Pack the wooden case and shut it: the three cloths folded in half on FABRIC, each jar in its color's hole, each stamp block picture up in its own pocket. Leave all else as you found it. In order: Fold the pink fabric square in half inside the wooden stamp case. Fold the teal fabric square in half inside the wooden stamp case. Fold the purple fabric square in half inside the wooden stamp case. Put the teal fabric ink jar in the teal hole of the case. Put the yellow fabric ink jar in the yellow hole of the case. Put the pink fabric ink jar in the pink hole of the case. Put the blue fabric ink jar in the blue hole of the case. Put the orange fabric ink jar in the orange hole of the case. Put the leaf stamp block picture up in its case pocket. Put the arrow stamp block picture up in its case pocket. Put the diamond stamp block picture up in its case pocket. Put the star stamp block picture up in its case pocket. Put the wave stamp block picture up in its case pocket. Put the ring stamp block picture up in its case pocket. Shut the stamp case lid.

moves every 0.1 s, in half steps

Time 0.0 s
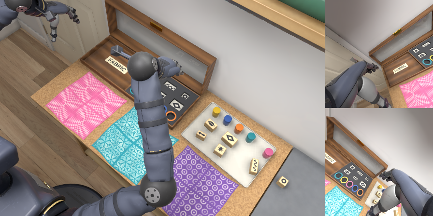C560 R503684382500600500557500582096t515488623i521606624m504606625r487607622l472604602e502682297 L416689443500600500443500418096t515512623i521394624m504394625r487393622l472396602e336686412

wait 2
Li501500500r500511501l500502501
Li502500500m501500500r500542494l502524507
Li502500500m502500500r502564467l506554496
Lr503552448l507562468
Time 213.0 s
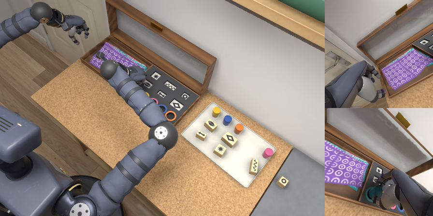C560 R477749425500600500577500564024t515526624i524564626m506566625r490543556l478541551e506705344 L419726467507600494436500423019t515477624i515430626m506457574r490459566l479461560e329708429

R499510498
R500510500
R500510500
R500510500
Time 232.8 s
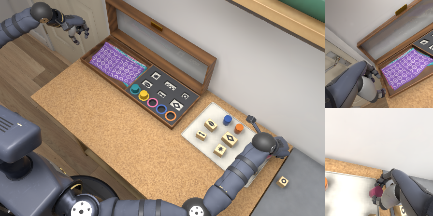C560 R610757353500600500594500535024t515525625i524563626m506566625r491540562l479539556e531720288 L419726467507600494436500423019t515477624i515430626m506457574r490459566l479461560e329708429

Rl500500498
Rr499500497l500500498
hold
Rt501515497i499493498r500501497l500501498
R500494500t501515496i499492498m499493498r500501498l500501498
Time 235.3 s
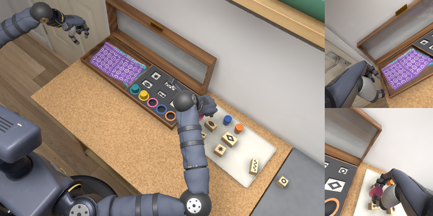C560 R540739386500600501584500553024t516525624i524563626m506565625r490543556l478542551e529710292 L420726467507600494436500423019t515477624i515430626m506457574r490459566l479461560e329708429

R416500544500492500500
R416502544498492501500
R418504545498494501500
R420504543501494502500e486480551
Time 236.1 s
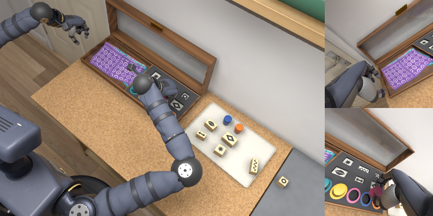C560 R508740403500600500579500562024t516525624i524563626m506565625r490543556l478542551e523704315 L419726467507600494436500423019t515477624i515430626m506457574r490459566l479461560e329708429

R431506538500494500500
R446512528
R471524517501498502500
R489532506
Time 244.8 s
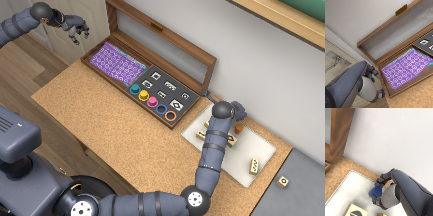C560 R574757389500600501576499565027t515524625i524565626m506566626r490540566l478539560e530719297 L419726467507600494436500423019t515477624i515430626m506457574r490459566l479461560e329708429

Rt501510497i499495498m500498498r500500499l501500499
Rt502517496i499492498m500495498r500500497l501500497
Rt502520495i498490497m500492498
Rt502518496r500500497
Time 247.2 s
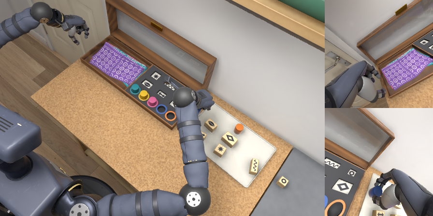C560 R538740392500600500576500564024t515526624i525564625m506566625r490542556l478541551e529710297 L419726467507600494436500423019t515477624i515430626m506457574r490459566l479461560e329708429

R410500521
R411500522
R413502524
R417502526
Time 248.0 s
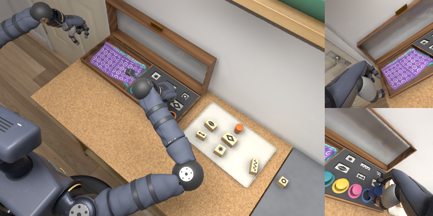C560 R506743401500600500576500565024t515526624i525564625m506566625r490542556l478541551e524705313 L419726467507600494436500423019t515477624i515430626m506457574r490459566l479461560e329708429

R491530502
R499528498
R499518498
R500508500
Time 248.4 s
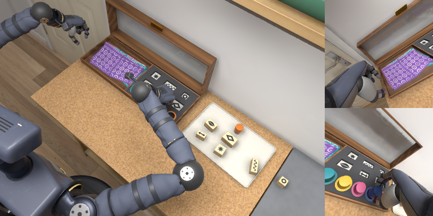C560 R505748401500600500576500565024t515526624i525564625m506566625r490542556l478541551e525707314 L420726467507600494436500423019t515477624i515430626m506457574r490459566l479461560e329708429

hold
hold
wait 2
R499500498
R499504498
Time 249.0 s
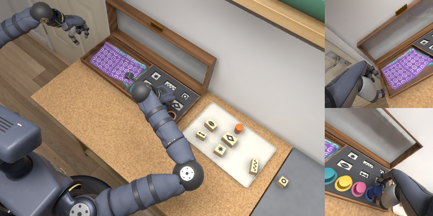C560 R505748401500600500576500565024t515526624i525564625m506566625r490542556l478541551e525708314 L419726467507600494436500423019t515477624i515430626m506457574r490459566l479461560e329708429

R502506499
R502508499
R500508500
R500510500
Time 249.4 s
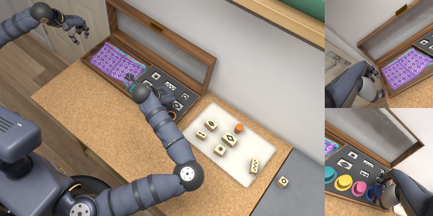C560 R506750401500600500576500565024t515526624i525564625m506566625r490542556l478541551e525708313 L419726467507600494436500423019t515477624i515430626m506457574r490459566l479461560e329708429

R500510500
R500510500
R499510498
R499510498
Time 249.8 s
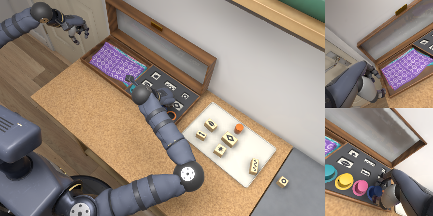C560 R505752401500600500576500565024t515526624i525564625m506566625r490542556l478541551e525709313 L419726467507600494436500423019t515477624i515430626m506457574r490459566l479461560e329708429

R500510500
R500510500
R500508500
hold
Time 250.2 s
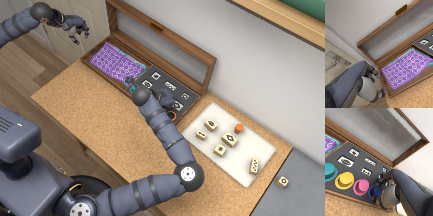C560 R505754401500600500576500565024t515526624i525564625m506566625r490542556l478541551e526710313 L419726467507600494436500423019t515477624i515430626m506457574r490459566l479461560e329708429

hold
Rt502513497i498492498m500494498r500501500
Rt500505499i499497499m500498499
Rt500499500i500501500m500501500r500499500
Rt500498500i500502500m500502500r500499500
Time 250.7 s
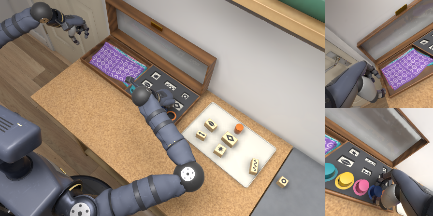C560 R505754401500600500576500565027t515525625i525565626m506567625r490542556l478541551e526710313 L419726467507600494436500423019t515477624i515430626m506457574r490459566l479461560e329708429

Rt500497500i500503500m500503500
Rt500496500i500504500m500504500
Rt500491500i500511500m500509500r500500503l500500503
Rt500494500r500499504l500499503
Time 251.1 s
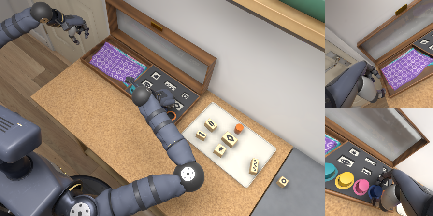C560 R505754401500600500576500565040t515518625i525573626m506574625r490542558l478541552e526710313 L419726467507600494436500423019t515477624i515430626m506457574r490459566l479461560e329708429

Ri499506500r500499508l501498506
Rl500499503
Rl500500503
Rr500500502l500500502
hold
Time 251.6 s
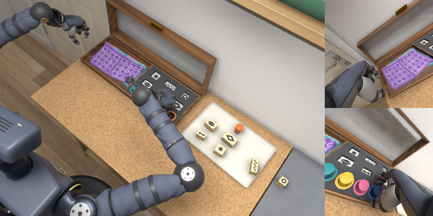C560 R505754401500600500576500565045t515516625i524577626m506577625r490541565l478540557e526710313 L419726467507600494436500423019t515477624i515430626m506457574r490459566l479461560e329708429

hold
R500490500r500500501l501500501
R502476499
R502458499l500500501
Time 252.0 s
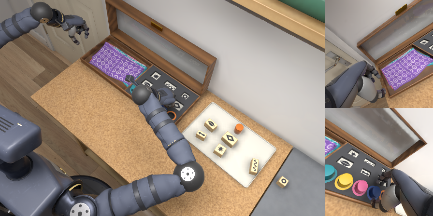C560 R505752401500600500576500565045t515516625i524577626m506577625r490540566l479539559e525709313 L419726467507600494436500423019t515477624i515430626m506457574r490459566l479461560e329708429

R508448497
R533454487
R562464476500500497500
R581480468
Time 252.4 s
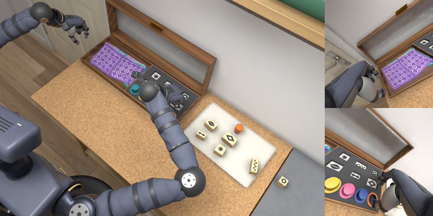C560 R512742398500600500576500565045t515516625i524577626m506577625r490540566l478539559e526707309 L419726467507600494436500423019t515477624i515430626m506457574r490459566l479461560e329708429

R590490466500500500500
R593498467
R594500468
R594500468
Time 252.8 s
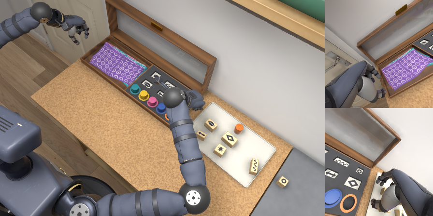C560 R534741391500600500576500565045t515516625i524577626m506577625r490540566l478539559e529710298 L419726467507600494436500423019t515477624i515430626m506457574r490459566l479461560e329708429

R595500470e504506459
R597502472
R596504474
R596506477
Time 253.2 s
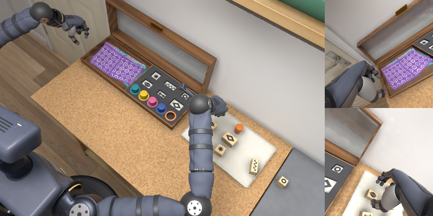C560 R555742385500600500576500565045t515516625i524577626m506577625r490540566l478539559e530712291 L419726467507600494436500423019t515477624i515430626m506457574r490459566l479461560e329708429

R597508482
R598508480
R595508480
R587514482
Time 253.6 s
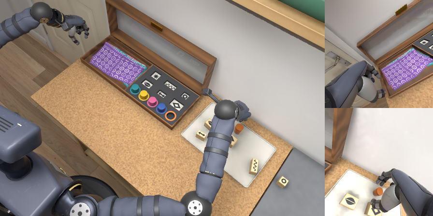C560 R576744381500600500576500565045t515516625i524577626m506577625r490540566l478539559e530714291 L419726467507600494436500423019t515477624i515430626m506457574r490459566l479461560e329708429

R575520486
R550530492
R525538496
R509540498
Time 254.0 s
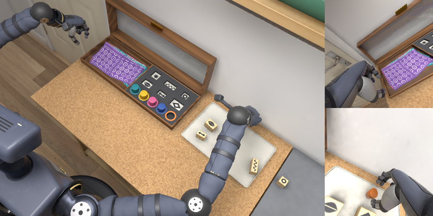C560 R585751379500600500576500565045t515516625i524577626m506577625r490540566l478539559e530717293 L419726467507600494436500423019t515477624i515430626m506457574r490459566l479461560e329708429

R503536498
R500530500
R500524500
R500514500
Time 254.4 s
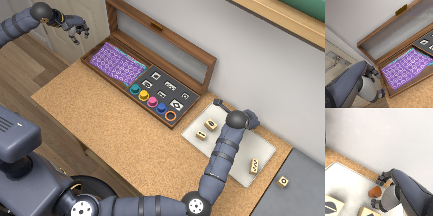C560 R585756379500600500576500565045t515516625i524577626m506577625r490540566l478539559e531719292 L419726467507600494436500423019t515477624i515430626m506457574r490459566l479461560e329708429

hold
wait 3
Rt500505500i500494500m500495500
hold
Rt500505500i500494500m500495500
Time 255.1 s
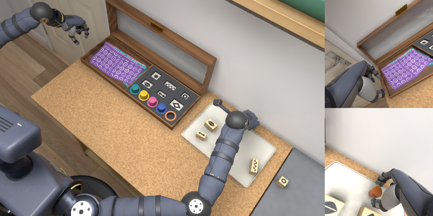C560 R585757379500600500576500565038t515520625i524572626m506574625r490540566l478539559e531720292 L419726467507600494436500423019t515477624i515430626m506457574r490459566l479461560e329708429

Rt500505500i500494500m500495500
Rt500505500i500494500m500495500
Rt500505500i500494500m500495500
Rt500505500i500494500m500495500
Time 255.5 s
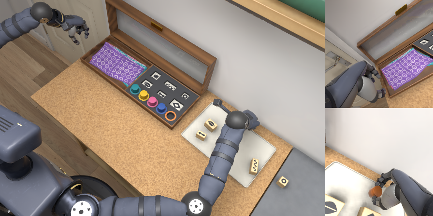C560 R585757379500600500576500565028t515524625i524566626m506568625r490540566l478539559e531720292 L419726467507600494436500423019t515477624i515430626m506457574r490459566l479461560e329708429

Rt500500499i500499500m500495500
Rt500504499i499496499m500499500
Rt501512497i499494498m500497498r500500498l501500499
Rt502519495i499491497m500495497r500500497l501500497
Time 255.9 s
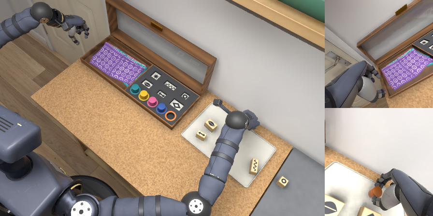C560 R585757379500600500576500565026t515524624i524564626m506566625r490540566l478539559e531720292 L419726467507600494436500423019t515477624i515430626m506457574r490459566l479461560e329708429

Rt501515497i499493498m500495498
Rr500500497
Ri498492498r500500497l501500498
Rl501501498
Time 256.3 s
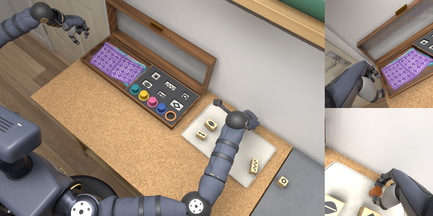C560 R585757379500600500576500565024t515526624i524564626m506566625r490540562l479539556e531720292 L419726467507600494436500423019t515477624i515430626m506457574r490459566l479461560e329708429

Rr500500497l500501498
Rl500500498
Rr500500497l500500498
hold
R500494500
R499484498t502513497r499501498l500501499
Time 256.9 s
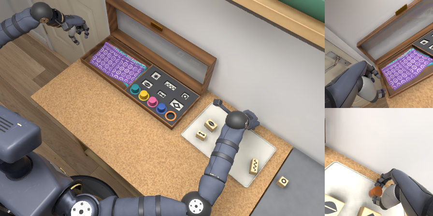C560 R585757379500600500576500565024t515526624i524565626m506566625r491540558l479540553e531720292 L419726467507600494436500423019t515477624i515430626m506457574r490459566l479461560e329708429

R498468501
R498454501
R493444500r500501499l500501499
R480438503
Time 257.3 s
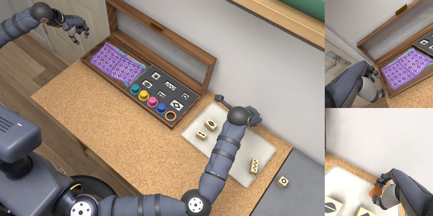C560 R585748379500600500576500565024t515526624i524565626m506566625r490541557l478541552e530717293 L419726467507600494436500423019t515477624i515430626m506457574r490459566l479461560e329708429

R456448506t501514497m500494498r500502499
R427470510
R410488511t501515496i499491497e499488478
R404494513t502517495i499490497m500493497
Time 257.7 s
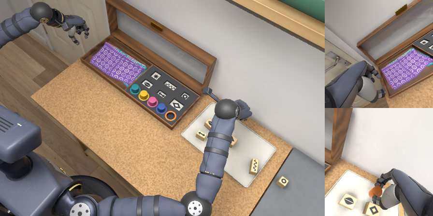C560 R573741381501600500576499565024t515526625i524565626m506566625r490543556l478542551e530713290 L419726467507600494436500423019t515477624i515430626m506457574r490459566l479461560e329708429

R403496514t502518495
R402498517
R405500517
R406500519
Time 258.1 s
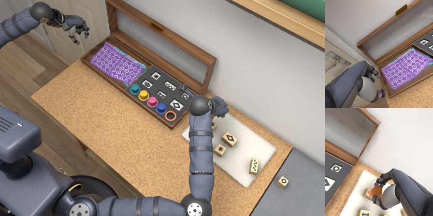C560 R550740384501600500576499564024t515526624i524564626m506566625r490543556l478542551e530712290 L419726467507600494436500423019t515477624i515430626m506457574r490459566l479461560e329708429

R409500519
R413500521
R414502523e495482529
R414502523
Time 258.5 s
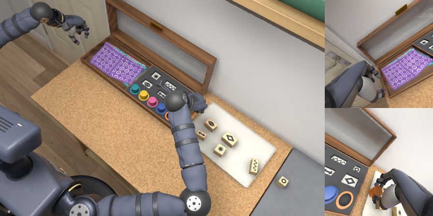C560 R531741389501600500576499564024t515526624i524564626m506566625r490543556l478542551e529710295 L420726467507600494436500423019t515477624i515430626m506457574r490459566l479461560e329708429

R419502522
R426504519
R445514514
R470526507
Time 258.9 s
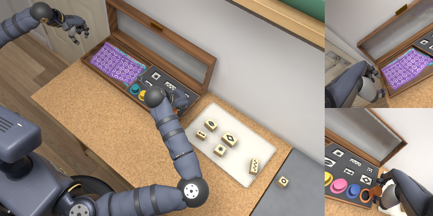C560 R516742393501600500576499565024t515526624i524564626m506566625r490543556l478542551e527707302 L419726467507600494436500423019t515477624i515430626m506457574r490459566l479461560e329708429

R490530503
R498528501501500502500
R500518500
hold
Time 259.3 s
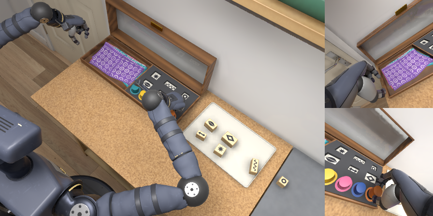C560 R515747393500600500576500564024t515526624i524564626m506566625r490543556l478542551e528710303 L420726467507600494436500423019t515477624i515430626m506457574r490459566l479461560e329708429

hold
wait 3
R502502499
R502504499
R500508500
